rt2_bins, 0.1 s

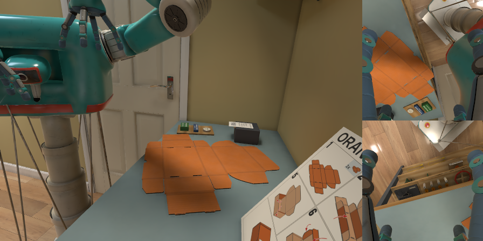R 293 9 288, -1 0 -100, 0 100 0, 126, tips 0 -73 123, 72 0 123, 0 72 123, -72 0 123. L 198 214 409, -1 0 -100, 0 -100 0, 126, tips 0 73 123, 73 0 123, 0 -73 123, -73 0 123. Base. Camera 771 356 373, -94 18 -30, 18 98 2

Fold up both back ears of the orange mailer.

0 128 128 128 128 128 128 0 128 128 128 128 128 128 128 128 128 128 128 128 128 128 128 128 128 128 0 128 128 128 128 128 128 128 128 128 128 128 128 134 128 128
